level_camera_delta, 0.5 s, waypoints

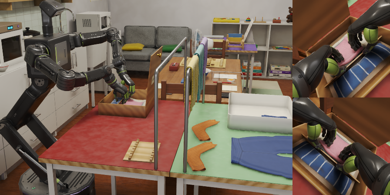R -165 685 2121, -13 96 25, 99 12 4, 20, tips 15 29 124, 21 65 125, 4 64 125, -12 65 122, -28 67 109. L -139 684 2206, -20 97 -16, -87 -10 49, 20, tips 15 -30 124, 21 -65 125, 4 -64 125, -12 -65 122, -27 -67 110. Base. Camera 1527, 0 30 95, 100 1 0

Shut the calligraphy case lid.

R488467501499500499506t500497500i500502500m500503500r500503500l500503500 L489468506500500498506t500503500i500497500m500497500r500497500l500497500 B500500500
